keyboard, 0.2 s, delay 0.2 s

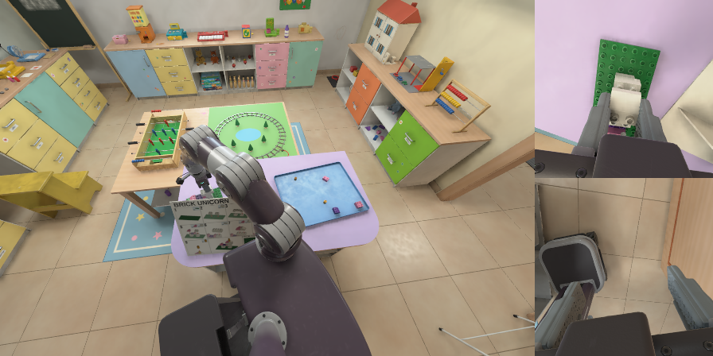R 529 644 -302, 0 100 0, 42 0 -91, 94. L -310 784 475, 1 100 0, 42 -1 -91, 30. Base. Head 65 56. Camera 1676, 0 83 56, 100 0 0

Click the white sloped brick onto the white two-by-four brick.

L> d1 f2 x10
